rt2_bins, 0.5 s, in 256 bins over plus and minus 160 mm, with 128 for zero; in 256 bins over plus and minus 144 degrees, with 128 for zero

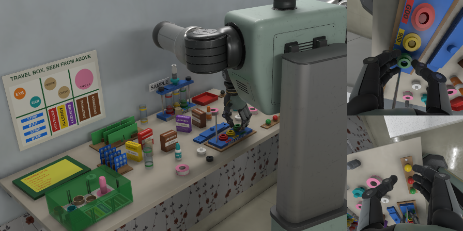R 486 -324 986, 0 1 -100, -98 -20 0, 33, tips 0 -27 145, 23 24 146, 0 24 146, -23 24 146. L 440 -78 952, 0 -10 -99, 82 57 -5, 31, tips 0 23 145, 23 -18 145, 0 -25 147, -23 -18 146. Base. Camera -948 741 1759, 84 -33 -42, -39 -92 -6

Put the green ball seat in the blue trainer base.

0 128 128 128 128 128 128 187 128 128 128 128 128 128 128 128 128 128 128 128 128 127 123 128 128 128 223 128 128 128 128 128 128 128 128 128 128 128 128 128 128 128
